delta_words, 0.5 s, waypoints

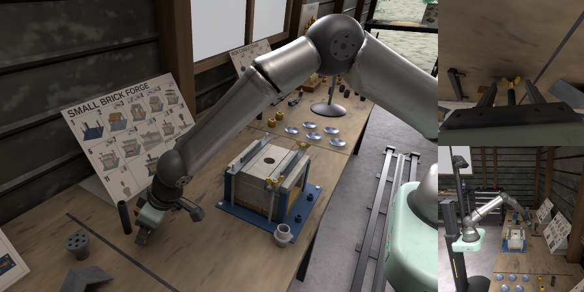R -176 524 471, -41 91 11, -27 0 -96, 61. Base. Camera 556, 0 52 86, 100 0 0

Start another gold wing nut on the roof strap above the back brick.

R left 7 down 16 away 1 tipaway 0 B500500500
